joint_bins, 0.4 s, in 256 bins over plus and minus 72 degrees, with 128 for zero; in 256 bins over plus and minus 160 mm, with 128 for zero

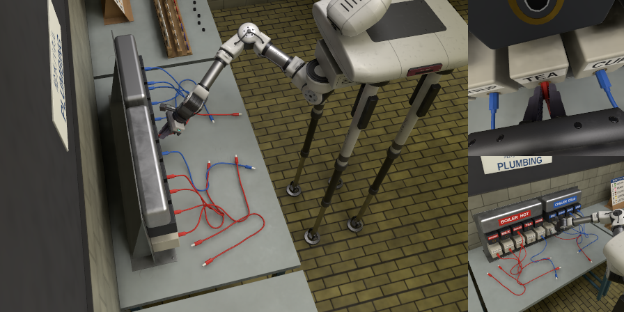R joints 55 108 -110 101 -114 44 63, 889 -74 83, 64 -2 -77, -1 -100 2, 12. Torso joints 663. Base. Camera 936 1148 1640, -17 -55 -82, -97 25 3

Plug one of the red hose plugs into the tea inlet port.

128 128 128 128 128 128 128 65 128 128 128 128
